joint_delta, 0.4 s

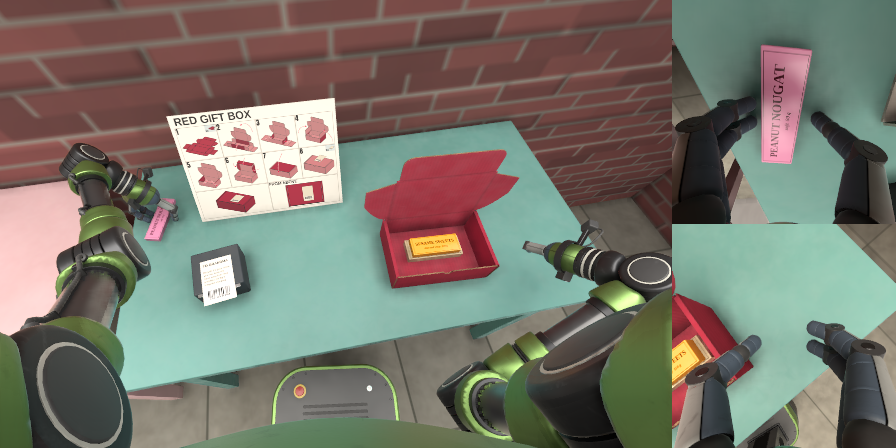R joints 60 -1 122 54 -110 72, 387 -507 126, 46 -23 -86, -47 -88 -1, 50, tips 0 -34 146, 12 33 147, -12 33 146. L joints 33 44 42 32 -110 55, 598 492 16, 0 0 -100, -11 -99 0, 60, tips 0 39 145, 12 -38 146, -12 -38 146. Torso joints 627. Base. Camera 100 -2 796, 50 -2 -86, -4 -100 0

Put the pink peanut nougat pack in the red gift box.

R499500500499501501501t500500500i500500500m500500500 L500503489499504496476t500492500i500508500m500508500 B500500500
